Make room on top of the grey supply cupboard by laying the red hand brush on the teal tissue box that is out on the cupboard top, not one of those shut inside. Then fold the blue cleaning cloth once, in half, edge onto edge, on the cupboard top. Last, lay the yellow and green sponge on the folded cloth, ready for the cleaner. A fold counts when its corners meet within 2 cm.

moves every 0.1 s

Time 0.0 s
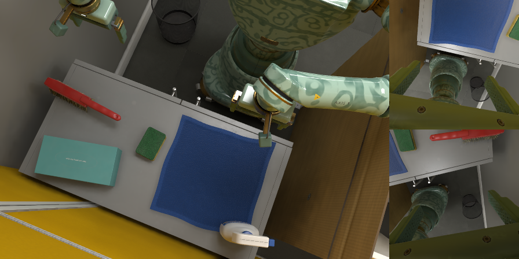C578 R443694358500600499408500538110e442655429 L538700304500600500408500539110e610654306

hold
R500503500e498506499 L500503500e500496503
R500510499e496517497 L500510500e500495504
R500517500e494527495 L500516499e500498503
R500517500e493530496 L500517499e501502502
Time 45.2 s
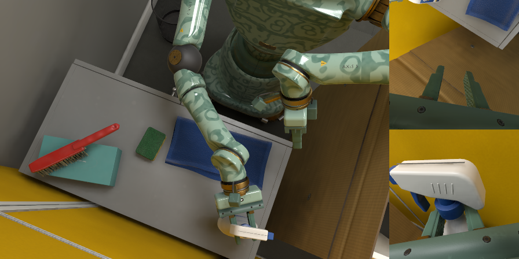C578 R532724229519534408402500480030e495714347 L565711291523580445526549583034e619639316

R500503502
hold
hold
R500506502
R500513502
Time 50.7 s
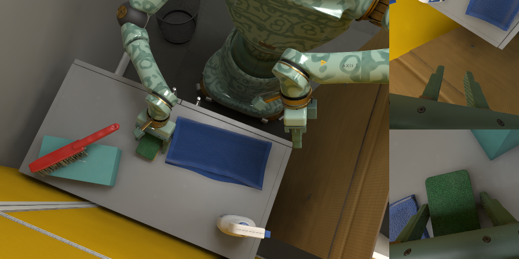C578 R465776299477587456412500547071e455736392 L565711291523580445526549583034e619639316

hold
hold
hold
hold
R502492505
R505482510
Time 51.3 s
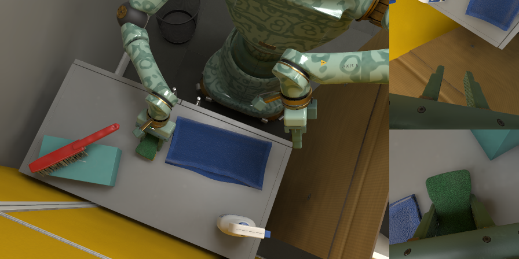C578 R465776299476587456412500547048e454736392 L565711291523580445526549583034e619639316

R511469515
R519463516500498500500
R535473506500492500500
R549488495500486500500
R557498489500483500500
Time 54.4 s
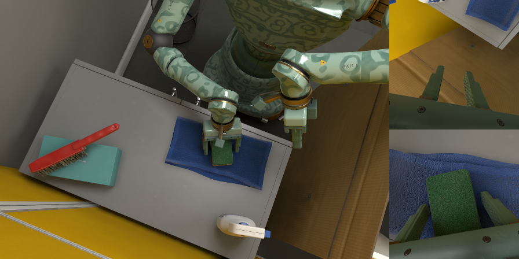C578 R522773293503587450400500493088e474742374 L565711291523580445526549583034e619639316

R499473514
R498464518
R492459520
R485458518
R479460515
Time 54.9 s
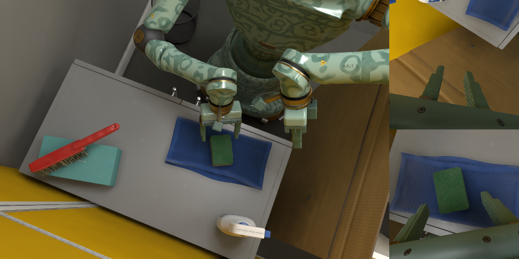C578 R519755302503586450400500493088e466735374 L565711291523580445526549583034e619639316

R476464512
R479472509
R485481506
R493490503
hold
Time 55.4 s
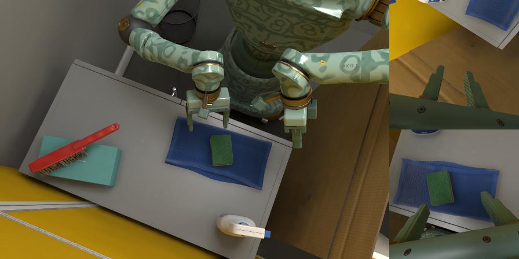C578 R510742306503587450400500493088e458726376 L565711291523580445526549583034e619639316

hold
hold
hold
hold
hold
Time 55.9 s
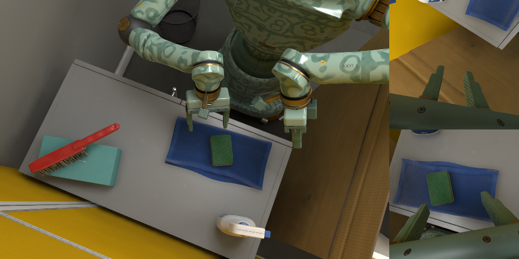C578 R510742306503587450400500493088e458726375 L565711291523580445526549583034e619639316

hold
hold
hold
hold
hold
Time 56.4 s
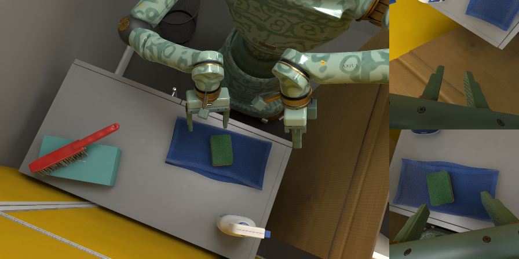C578 R510742306503587450400500493088e458726375 L565711291523580445526549583034e619639316

done
